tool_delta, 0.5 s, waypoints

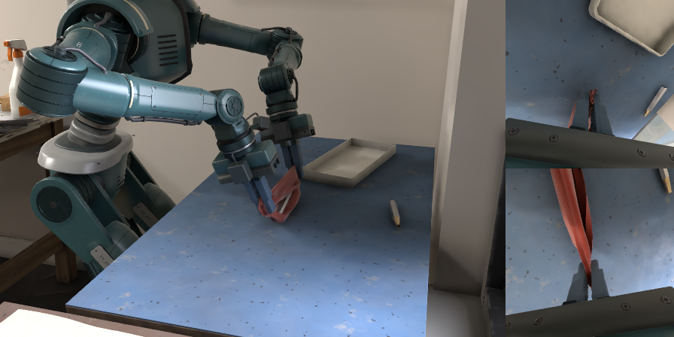R 28 427 1049, 38 92 8, 87 -33 -36, 7. L 99 428 1239, 23 92 -32, 90 -32 -28, 6. Base. Camera 475, 0 32 95, 100 -1 0

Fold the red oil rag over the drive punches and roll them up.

R498492511511500501499 L500492511511500498499 B500500500
